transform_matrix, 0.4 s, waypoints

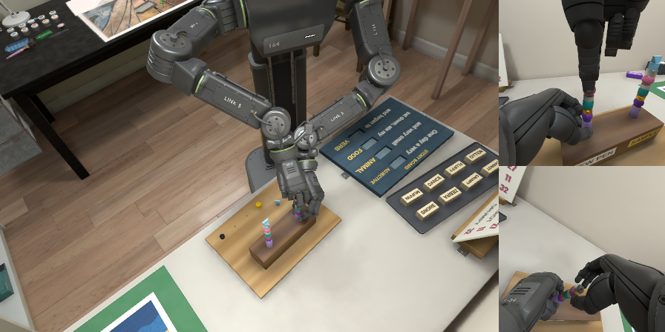R 607 -148 166, -1 -1 -100, 100 6 -1, 20, tips 12 24 104, 21 56 105, 4 56 104, -9 35 48, -19 35 44. L 608 -145 81, 36 -57 -74, -88 -48 -5, 11, tips 13 -27 105, 20 -51 106, 4 -50 104, -9 -36 47, -18 -35 43. Base. Camera 1081 -287 906, -64 5 -77, 23 97 -13
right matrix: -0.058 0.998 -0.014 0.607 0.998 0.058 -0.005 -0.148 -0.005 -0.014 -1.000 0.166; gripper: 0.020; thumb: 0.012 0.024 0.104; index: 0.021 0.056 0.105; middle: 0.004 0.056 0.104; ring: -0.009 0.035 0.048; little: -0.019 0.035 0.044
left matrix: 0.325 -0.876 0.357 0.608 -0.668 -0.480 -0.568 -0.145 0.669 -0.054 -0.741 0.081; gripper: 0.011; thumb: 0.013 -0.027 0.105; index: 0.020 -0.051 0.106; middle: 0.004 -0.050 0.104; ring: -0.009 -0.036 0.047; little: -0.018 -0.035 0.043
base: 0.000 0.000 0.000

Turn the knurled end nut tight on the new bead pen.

right matrix: -0.763 0.646 -0.007 0.608 0.646 0.763 -0.004 -0.149 0.002 -0.008 -1.000 0.166; gripper: 0.022; thumb: 0.013 0.022 0.104; index: 0.020 0.057 0.105; middle: 0.005 0.057 0.105; ring: -0.009 0.034 0.053; little: -0.018 0.033 0.048
left matrix: 0.325 -0.876 0.357 0.608 -0.668 -0.480 -0.569 -0.145 0.670 -0.054 -0.741 0.081; gripper: 0.000; thumb: 0.014 -0.036 0.102; index: 0.019 -0.046 0.103; middle: 0.004 -0.047 0.103
